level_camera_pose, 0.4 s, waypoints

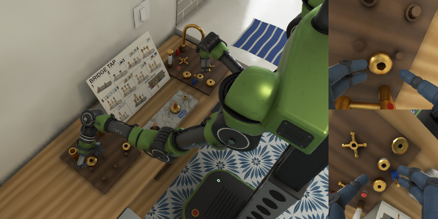R 199 1145 1059, 0 100 0, 9 0 -100, 52, tips 0 -35 145, 12 34 147, -12 34 147. L -334 1217 557, -5 99 -10, -45 -11 -89, 52, tips 0 35 132, 12 -34 133, -12 -34 133. Base. Camera 1262, 0 83 56, 100 0 0
R550786515500600500509500400052t500500500i500500500m500500500 L417804389495599490455489411052t500500500i500500500m500500500 B500500500

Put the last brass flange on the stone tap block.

L417813390495599491456490411051
